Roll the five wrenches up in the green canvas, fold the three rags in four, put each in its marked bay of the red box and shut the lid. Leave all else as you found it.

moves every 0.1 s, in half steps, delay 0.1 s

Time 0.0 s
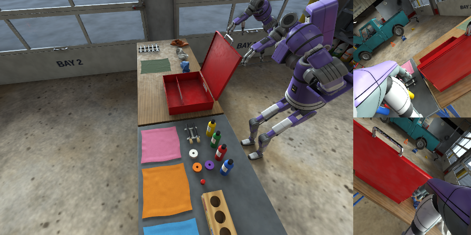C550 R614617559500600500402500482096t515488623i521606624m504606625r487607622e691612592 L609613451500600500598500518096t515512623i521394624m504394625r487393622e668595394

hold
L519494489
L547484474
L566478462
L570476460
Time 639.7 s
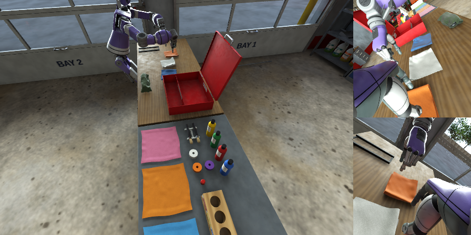C550 R487685643500600500502500600027t515518624i515576625m507543574r490541566e423637589 L463686683500600500454500589027t515482624i515424626m506456574r490460566e424644774

hold
R490512480501496495500i500499500 L512510493501506495500
R479522461503490489500 L525520483502514487500t501499500i500501500
R477526453502490487500t500505500i500495500m500500499 L528526476503516486500
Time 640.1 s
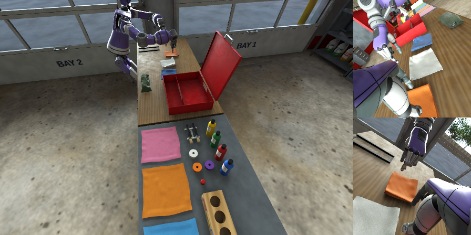C550 R487685642501600500502500600027t515518624i515576625m507543574r490541566e422637588 L464687683500600500455500589027t515482624i515424626m506456574r490460566e425644773

R477526453502490487500t500502500i500498500m499500500 L529526478503516486500t500499500
R477526453502490487500t500505499i500495499 L527524479502516487500t500495499i500505499m500501499r500500499
R478524455503490486500t500499500i500499500 L525526480502516487500t500498500i500502500m500501500r500501500
R477526453503488486500t500499500i500501500 L525526480503514486500t500496500i500504500r500500499
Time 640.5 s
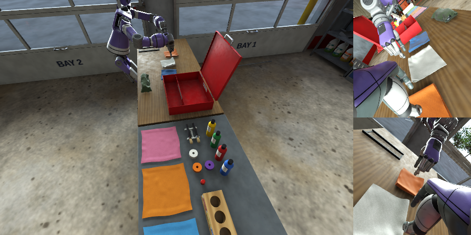C550 R482691631511599502493498600022t515521624i515572625m506543574r490541566e414636582 L471693678511599502467502594024t515480624i515426625m506456574r490460566e426646767

R478526455502490487500i500501500 L527524479502514485500t500500501i500500501r500500501
R478526452502490487500t500504500i500496500m500500499 L528524481501516486500t500497500i500504500r500499500
R479526457503490489500t500501500i499500500m501500500 L526526482502514487500t500501500i500499500r500500501
R486532469t500504500i500496500 L521530485502508492500
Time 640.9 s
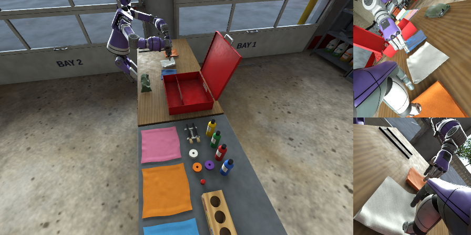C550 R478697621521598506485497599022t515521624i515572625m506543574r490541566e406634577 L478698674522598502479503598019t515477625i515429626m506457574r490460566e427648761

R497538483t500499500i500502500m500500501 L514532489
R503540489500498500500 L513532490
R501538490i500502500 L513532490
R500528493 L506526494e499506487
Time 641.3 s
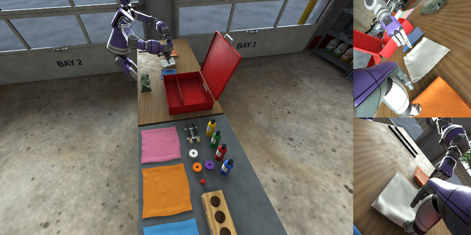C550 R476704616524597508482497598019t515523624i515571625m506543574r490541566e405636577 L481704671525597502482503598021t515478624i515428626m506457574r490460566e427651756

R499522498 L502520499e500504496
R500516500 L500516500e499506498
R500516500 L500518500
R500516500 L502514499
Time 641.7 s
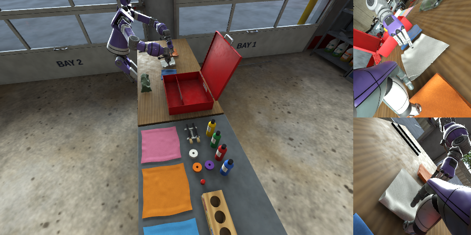C550 R476710615524597508482497598021t515522624i515572625m506543574r490541566e406638578 L483710670525597502482503598021t515478624i515427626m506457574r490460566e427653754

R500516500 L499514498
L497510499
hold
R498500501 L501500502
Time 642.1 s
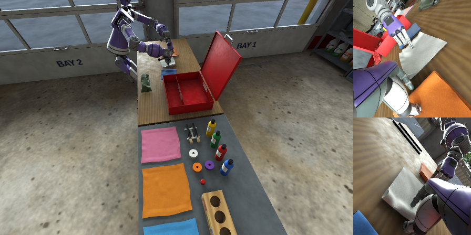C550 R476713615524597508482497598021t515522624i515572625m506543574r490541566e406639579 L483713670525597502482503598021t515478624i515427626m506457574r490460566e427654753

hold
R500502500
R502504499507502500500 L499502498507500503500
R499504498513502502500 L501504497514500503500
R499502498510500501500
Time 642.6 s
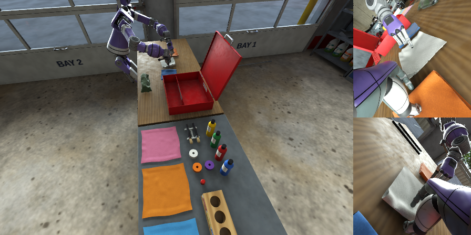C550 R476714615523597509482495598021t515522624i515572625m506543574r490541566e406640579 L483713670524597504482501598021t515478624i515427626m506457574r490460566e427654752

hold
hold
hold
R502502499 L500502500
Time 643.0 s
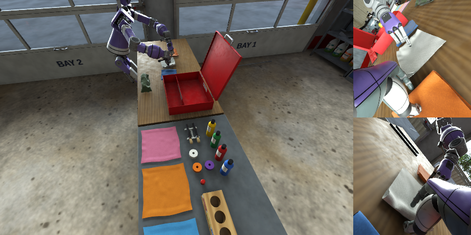C550 R476714615523596514482490598021t515522624i515572625m506543574r490541566e406641579 L483714670523597508482497598021t515478624i515427626m506457574r490460566e428653750

R502504499 L500506500
R500506500 L501506502
R501506502t500499501 L503506501
L503506501
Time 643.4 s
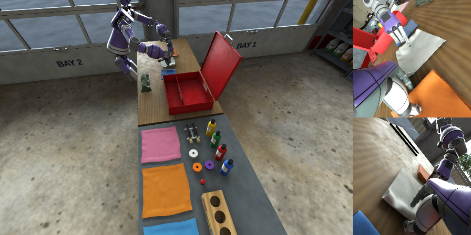C550 R476714615523596514482490598021t515522624i515572625m506543574r490541566e407641579 L483714670524597508482497598021t515478624i515427626m506457574r490460566e427653750

Rt500501501i500498500 Lt500498500i500502500
R502508499501500502500t500505499i500495499m500500499 Lt500495499i500505499r500500499
Rt501511498i501489498m500500497r500500497 Lt501490498i501510498m500500497r500500497
R501506502t502516496i502484496m500500497 L501506502t501484496i502516496
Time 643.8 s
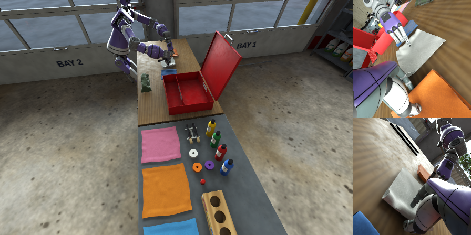C550 R476714614523596513483491598019t515523624i515570625m506543574r490541566e407641579 L483714670524597507482497598019t515477624i515429625m506457574r490460566e427653750

Rt502518495i502484495m500500497r500500497 Lt501483496i502517496m500500497r500500497
Rt501511497i501490497m500500497r500500497 L500504500t501486496m500500497r500500497
R500502500t500499501i499502502m500500497 L500504500t501493499i501506499m500500497
R500504500t499497501i499504502m500500497r500500497 Lt501499501i500502500m500500497r500500497
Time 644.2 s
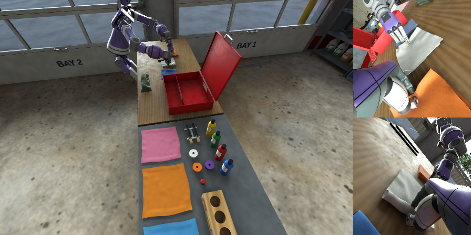C550 R476714615523596514483490598000t516537621i517556621m506543570r490541562e407641579 L483715670524597508482497598000t515462621i517444622m506457570r490460562e427654750

Rt499497501i499504502m500500497r500501497 L501506502t500501502i499500501m500500497
R501506502m500501498r500501498 Lt500502501i499499501m500500497r500499497
Rt500498501m500501500r500501500 L501506502t500503501i499498501m500499498
Rt500497502i500502501m500500501r500500502 Lm500499500r500499500
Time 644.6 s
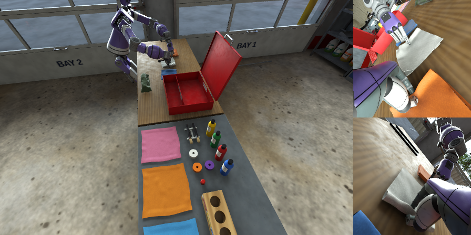C550 R476714615523596514483490598002t515535622i516560624m506543567r490541559e407641580 L483715670524597507482497598000t515462622i516443623m507457567r490460559e427654750

Rm500500502 Lm500499501
Rt500496502i500502501m500500502r500499503 Lt500504501i499496501m500500502r500500503
Rt499494501i499503500m500500502r500499504 Lt500507502i499493502m500502504r500501505
Rt499492501i499504500m500500502r500499505 Lt500509502i499491502m500502505r500501506
R503506501i499504500m500500502 Lt501509502i499491502r500501505
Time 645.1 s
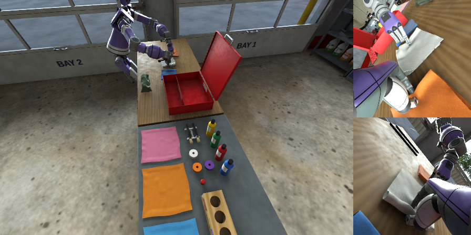C550 R476714615523596514483490598004t515535623i516563625m506544569r490541562e407641579 L483715670524597507482497598000t514465623i516442624m507457568r490459561e427654750

R502504499t500491502m500500502r500500502 Lt501508501i499491501
Rt500490502m500500502 Lt501507501i498491501m500500502
R502506499t500490502m500500502 Li499491502m500499502
Rt500495502i500499501m500500503 L500506500t501501501i499497502m499499502
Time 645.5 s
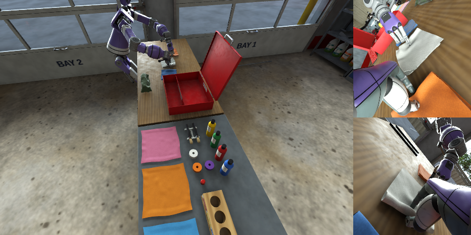C550 R476714615523596514483490598008t515532623i515566625m507544571r490540566e407641579 L483714670524597507482497598009t514472624i515436624m507458572r490460566e427654750

Rt500500501i500497500 Lt501495499i500501500
Rt501509498i502489497m500500499r500500498 Lt502486497i502509497m500499498r500499498
Rt502517495i503482494m500500497r500500497 Lt501498500i500500501m500499501r500499500
Rm500500497 Lt501501501i500500501r500500501
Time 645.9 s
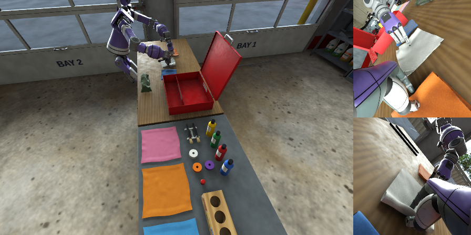C550 R476714615523596513483490598005t515533623i516562625m507544573r490540565e407641579 L483714670524597507482497598006t515468623i515437624m506457573r490460566e427654750

Rt502513496i502489496m500500497r500500497 Lt501500500i500499500r500500501
Ri501490497m500500497r500500497 Lt501490497i501507497m500500498r500500498
Rt501508497i501492498m500500497 Lt500502501i499497501m500501500r500501500
R500506500t500506498i500494498m500500497r500501497 Lt500505502m500500501r500500501
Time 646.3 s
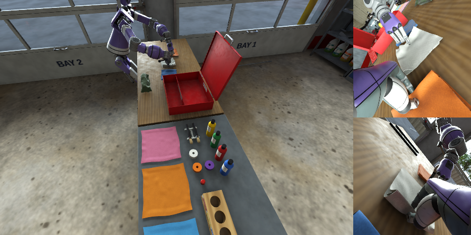C550 R477715615523596514483490598000t516540622i517556623m507544569r490540561e407642580 L483715670524597507482497598001t515465623i516441624m506456574r490459565e427654750

Rt500504499i500497499m500500497 Lt500507503i498493503m500500501r500500501
Rt500501500i500499500m500500497r500501497 Lt501506502i499494502
Rt500499501i500501501m500501498r500501498 L501508502t502505501i499494502
Rt500501500m500501500r500501500 Lt502502500i499496501
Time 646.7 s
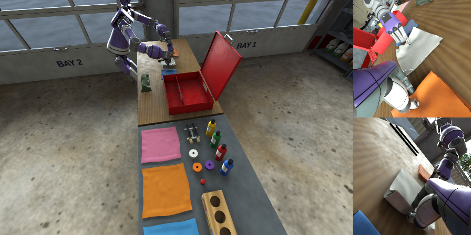C550 R476714615523596514483490598000t516540622i516556623m507544565r490542557e407642580 L483714670524597507482497598005t514468625i516440625m506456574r490460566e427653750

Rt500503499i500497499m500501500r500501500 L501508502
Rt500505499i501495499 Lt501497500i500500501
Rt501511496i502489496 L501506502t501494499i501505499
Rt501514495i502486495m500500499r500500499 Lt502487496i502512496m500500497r500500497
Rt501513495 Lt500498500i500502500m500500501r500501500
Rm500500499 Lt500500501i500499501m500500501r500500501
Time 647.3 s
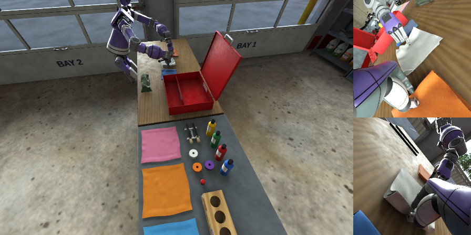C550 R476714615523596514483490598000t516541622i516556624m507545564r490543557e407642580 L483714670524597507482497598000t515464624i516444624m506456573r490460565e427654750

Rt501515494i502486494 L502506499t501496499i501503499m500500501r500500501
Lt502487496i502512496m500500497r500499498
Ri503485494 Lt502483494i503516494r500500497
Rm500500499 Lt502483494i503516494m500500497r500500497
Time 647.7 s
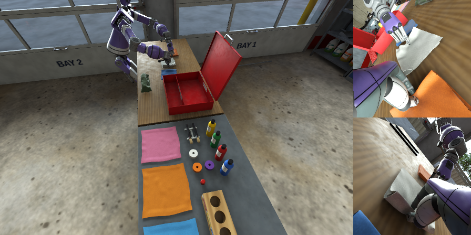C550 R476714615523596514483490598000t516541623i516556624m507545563r490543556e407642580 L483714670524597508482497598000t515463624i517446624m506456573r490460565e427653750

Lt502482493i502516493m500500497r500500497
R500506500 Li501516492m500500497r500500497
R500506500 Lt502481493m500500497r500500497
Lm500500497r500499497
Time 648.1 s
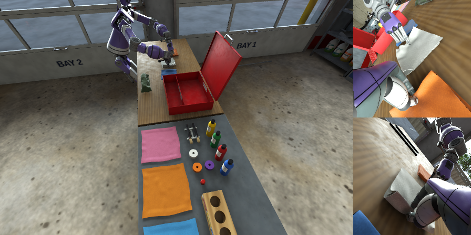C550 R477714615523596514483490598000t516541623i517556624m507545563r490543556e407642580 L483714670524597507482497598000t514462624i517447625m506456569r490460561e427654749

Lm500500497r500499497
Lm500500497
Lm500500497r500499498
Lm500499498
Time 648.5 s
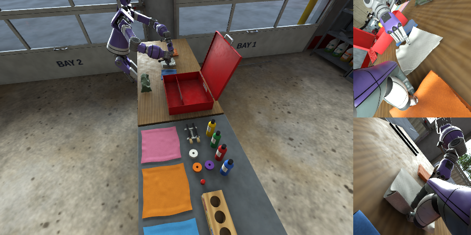C550 R477714615523596514483490598000t516541623i517556624m507545563r490543556e407642580 L483714670524597508482497598000t514461624i517447624m506456565r490459557e427653749

Lm500499498r500499499
Lr500499499
hold
R500504500497500499500 L501504502
R499500503493500500500 L499500503
R499496503490500499500 L499494503497500499500
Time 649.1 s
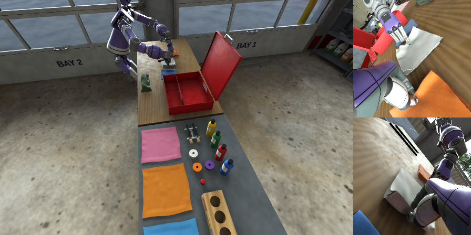C550 R477714615523596513483491598000t516541623i517556624m507545563r490543556e407641579 L483714670524597508482497598000t514461624i517446625m506455563r490457555e427653750

R499492503492500498500i502486494r500501499 L499492503t503483493i503517493
R499488503492500498500t500509497i501491497 L499490503497500499500t502489496i502511496
R501488502492500498500t499504499i499496499 L500488500497500499500t501493498i501507498
R500484504493498500500 L499484503
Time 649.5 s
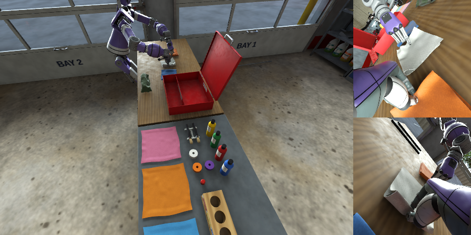C550 R476713615524597508483496598000t517541623i518556624m507545563r490543556e406639578 L483713671524597506482498598000t515461624i517446625m506455563r490457555e427653751

R500478507t499505498i500495498 L498476508
R500472507t500506498 L497472511i501508497
R500470507 L496472509
R500472507 L496472509
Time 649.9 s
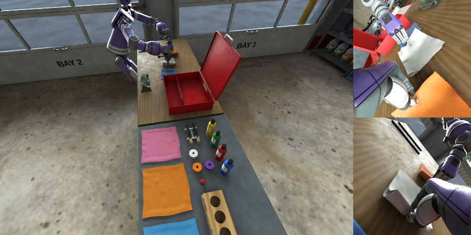C550 R476708616524597504482501598000t516540623i516556624m507545562r490544555e405637578 L483708672524597505482499598000t515462624i517446625m506455563r490457555e428651754

R499474510 L497472511
R499472510 L497472511
R500470507 L497472511
R500472507 L496472509
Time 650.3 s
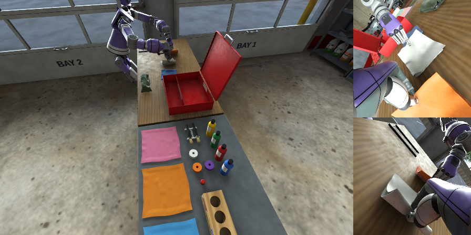C550 R476702618524597504482501598000t516540623i516556624m507545562r490544555e404635577 L482701675525597505482499598000t515462624i517446625m506455563r490457555e428648758

R501472509 L496470509
R500468507 L499468510
R500462504 L498464508e504476511
R501458506 L499458505e504472511
